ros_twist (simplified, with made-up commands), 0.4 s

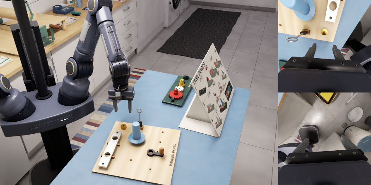R 374 -425 1169, 0 0 -100, 0 -100 0, 110. L 344 319 952, 0 1 -100, -54 -84 -1, 56. Base. Camera 1341 -19 1768, -76 32 -57, 41 91 -4

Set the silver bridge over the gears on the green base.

right_twist: {linear: {x: 0.001, y: -0.001, z: -0.001}, angular: {x: 0.00, y: 0.00, z: 0.00}}
right_gripper: {position: 0.110}
left_twist: {linear: {x: 0.148, y: -0.175, z: -0.027}, angular: {x: 0.00, y: -0.01, z: -0.14}}
left_gripper: {position: 0.056}
cmd_vel: {linear: {x: 0.000, y: 0.000}, angular: {z: 0.000}}
